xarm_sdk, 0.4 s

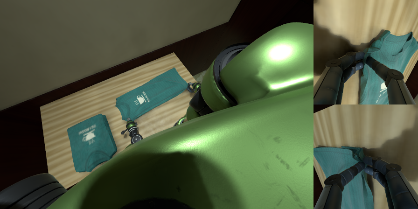R 340 -538 28, 54 -3 -84, -84 -1 -54, 0, tips 0 -10 145, 12 3 146, -12 4 147. L 338 52 29, 54 -2 -84, 84 1 54, 0, tips 0 8 147, 12 -10 147, -12 -9 147. Base. Camera 79 -30 865, 31 -19 -93, -52 -85 0
right.set_servo_cartesian([340.3, -538.2, 28.4, -147.5, -1.9, -90.3])
right.set_gripper_position(0)
right.move_thumb(0.0, -9.9, 144.9)
right.move_index(11.5, 3.3, 146.1)
right.move_middle(-11.5, 3.5, 146.6)
left.set_servo_cartesian([338.4, 52.3, 28.7, 147.4, 1.2, 89.6])
left.set_gripper_position(1)
left.move_thumb(0.0, 7.6, 146.8)
left.move_index(11.5, -9.9, 146.6)
left.move_middle(-11.5, -9.4, 147.4)
base.move(0.0, 0.0, 0.0)

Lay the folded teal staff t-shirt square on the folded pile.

right.set_servo_cartesian([337.3, -537.7, 31.4, -147.5, -1.9, -90.3])
right.set_gripper_position(241)
right.move_thumb(0.0, -30.1, 145.5)
right.move_index(11.5, 29.1, 146.9)
right.move_middle(-11.5, 26.4, 146.2)
left.set_servo_cartesian([335.0, 52.0, 32.2, 147.4, 1.2, 89.6])
left.set_gripper_position(246)
left.move_thumb(0.0, 30.1, 145.1)
left.move_index(11.5, -29.1, 146.3)
left.move_middle(-11.5, -29.5, 146.6)
base.move(-0.2, 0.0, 0.0)
